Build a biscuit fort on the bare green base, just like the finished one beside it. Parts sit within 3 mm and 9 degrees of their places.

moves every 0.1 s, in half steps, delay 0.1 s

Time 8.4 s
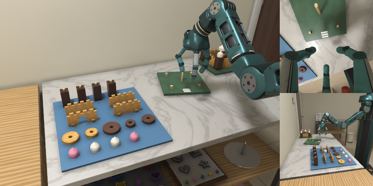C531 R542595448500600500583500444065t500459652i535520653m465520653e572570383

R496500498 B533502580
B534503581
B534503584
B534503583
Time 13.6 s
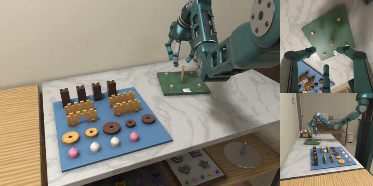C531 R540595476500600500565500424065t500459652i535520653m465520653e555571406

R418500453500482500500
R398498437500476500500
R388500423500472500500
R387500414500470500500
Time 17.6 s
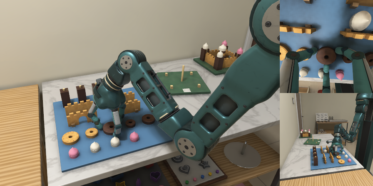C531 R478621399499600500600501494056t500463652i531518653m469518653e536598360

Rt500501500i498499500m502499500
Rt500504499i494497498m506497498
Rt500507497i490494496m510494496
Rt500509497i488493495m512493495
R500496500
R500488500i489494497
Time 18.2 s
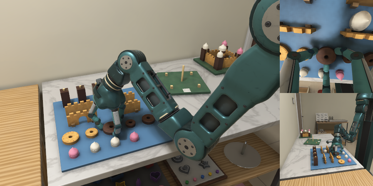C531 R478621399499600500600501494052t500465652i529517652m471517652e536598360

R499470502
R499450504500502500500m510494497
R501430513500504500500
R505418525500506500500
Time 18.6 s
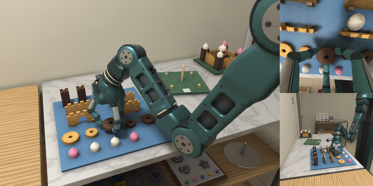C531 R477613399499600500600501493052t500465652i530517652m471517652e532596364

R511420547498512499500
R520434570499518497500
R529458591501524498500
R539476602500528500500
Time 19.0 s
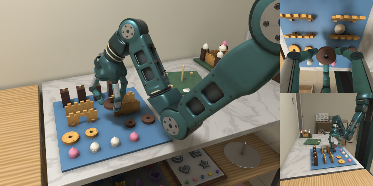C531 R480598410500600500599500484052t500465652i530517652m471517652e527589376

R549490609500530500500
R556496609500530500500
R564500608503530499500
R571500608503530499500
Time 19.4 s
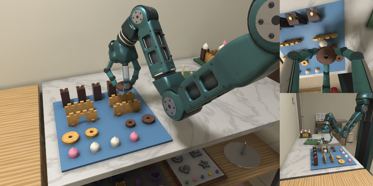C531 R491597432500600499593500463052t500465652i530517652m471517652e532584387

R579500603503530499500
R586500601500530500500
R594500597500530500500
R602498592503530499500
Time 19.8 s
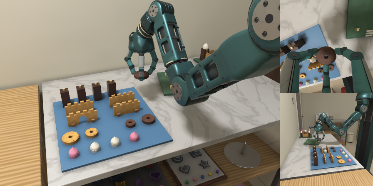C531 R507597453500600499583500444052t500465652i530517652m471517652e540579396

R608498587503530499500
R613498583503528499500
R614498574501528498500
R611500565501526498500
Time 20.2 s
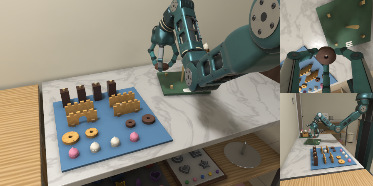C531 R526596469500600500571500430052t500465652i530517652m471517652e548575402

R591500548502522501500
R569500533502516501500
R541498518
R520500509501504498500
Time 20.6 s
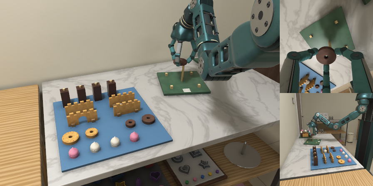C531 R547597480499600500559500419052t500465652i530517652m471517652e559569408

hold
hold
R500500500
hold
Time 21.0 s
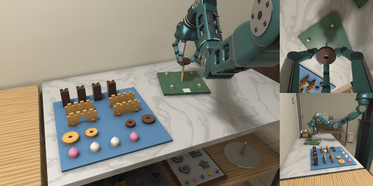C531 R548597481500600500558500419052t500465652i530517652m471517652e559569408

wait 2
R500504500
R500508500
R500516500
R500522500
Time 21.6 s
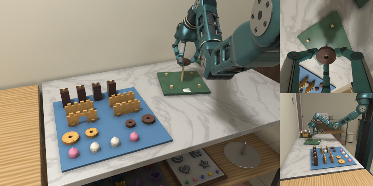C531 R549598481500600500558500419052t500465652i530517652m471517652e559569407

R500524500
R500522500i490493496m510493497
R500528500
R500536500
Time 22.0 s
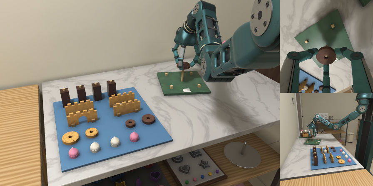C531 R549603481500600500558500419052t500465652i529517652m471517652e559571406

R500542500
R500544500
R501542498i490493497m510493497
R500536500i490493497m510493497
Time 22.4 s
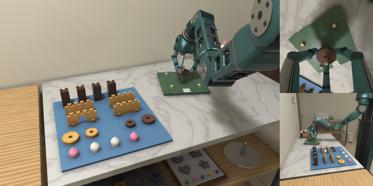C531 R549612481500600500558500419052t500465652i529517652m471517652e559574404

R500530500i490493497m510493497
R500528500i490493497m510493497
R500522500i490493497m510493497
R500518500i490493497m510493497
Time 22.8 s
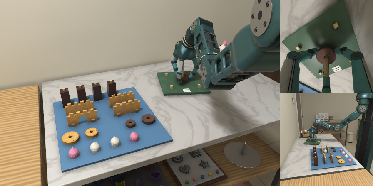C531 R549618481500600500558500419052t500465652i530517652m471517652e559575403

R500512500i490493497m510493497
R500508500i490493497m510493497
R500504500i490492497m510493497
Ri490492497m510493497
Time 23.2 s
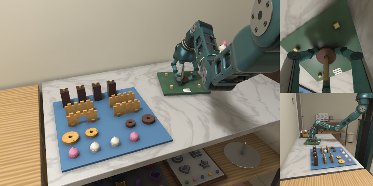C531 R549619481500600500558500419052t500465652i530517652m471517652e559576402

Ri490492497m510493497
Ri490492497m510493497
R500502500i490492497m510493497
R500498500i490492497m510493497
R500492500i490492496m510493496
R500476500i490492496m510493496
R500460500i490492496m510493496
R500450500i490492497m510493497
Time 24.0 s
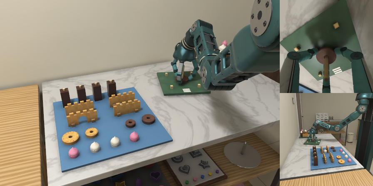C531 R549617481500600500558500419052t500465652i529517652m471517652e559575403

R500450500499500502500i490492497m510493497
R500450500i490492496m510493497
R502450501i490492496m510493497
R500452500i490492496m510493497
